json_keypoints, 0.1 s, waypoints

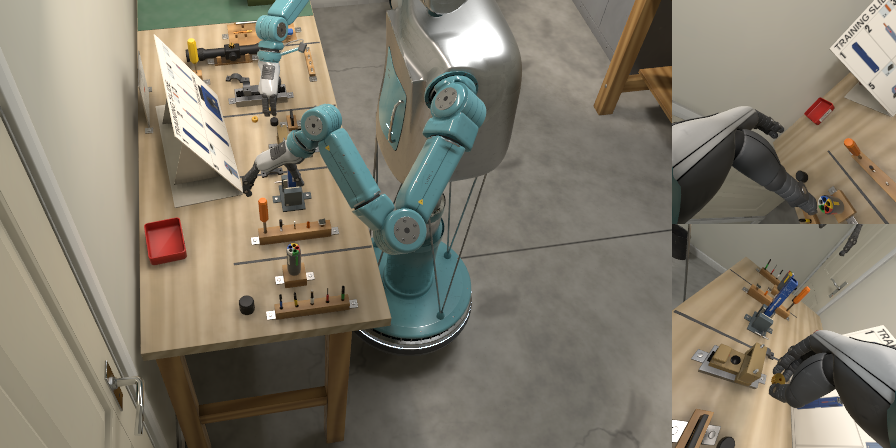R 417 -189 952, 0 -1 -100, 33 94 -1, 12, tips 15 33 124, 24 60 125, 6 60 124. L 456 258 1133, 0 0 -100, -100 0 0, 96, tips 15 12 123, 21 -106 124, 4 -106 125. Base. Camera 530 1354 2375, -12 -61 -78, -99 17 2
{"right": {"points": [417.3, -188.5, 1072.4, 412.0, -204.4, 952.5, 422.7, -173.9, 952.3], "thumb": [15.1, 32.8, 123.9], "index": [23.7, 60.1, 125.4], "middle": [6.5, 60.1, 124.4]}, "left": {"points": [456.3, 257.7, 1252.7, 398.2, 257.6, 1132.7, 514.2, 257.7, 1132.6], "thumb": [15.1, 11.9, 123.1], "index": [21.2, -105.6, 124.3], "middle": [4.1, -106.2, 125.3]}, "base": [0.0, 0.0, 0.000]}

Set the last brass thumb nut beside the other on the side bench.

{"right": {"points": [444.4, -214.5, 1052.3, 436.7, -220.5, 932.3, 452.5, -208.2, 932.3], "thumb": [17.1, 45.9, 119.9], "index": [21.9, 51.9, 122.1], "middle": [6.4, 55.1, 122.7]}, "left": {"points": [456.5, 258.0, 1252.8, 398.4, 257.9, 1132.8, 514.4, 258.0, 1132.8]}, "base": [-0.3, 0.0, -0.001]}
